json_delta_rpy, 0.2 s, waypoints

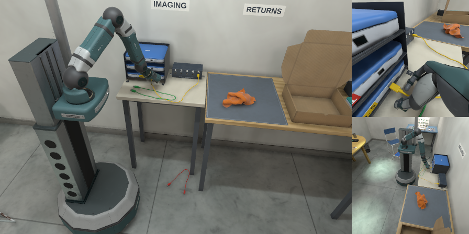R 330 495 841, -31 55 -78, 95 13 -28, 20, tips 20 6 125, 20 41 116, 6 40 64. Base. Camera 628 -952 1740, -7 77 -64, 99 11 2

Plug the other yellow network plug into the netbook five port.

{"arm": {"position": {"x": -4.3, "y": 8.1, "z": -0.3}, "rotation": {"roll": 0.0, "pitch": 0.0, "yaw": -0.1}, "thumb": {"thumb_x": 0.1, "thumb_y": 0.2, "thumb_z": 0.0}, "index": {"index_x": 0.0, "index_y": 0.5, "index_z": 0.5}, "middle": {"middle_x": 0.0, "middle_y": 0.7, "middle_z": 0.3}}}
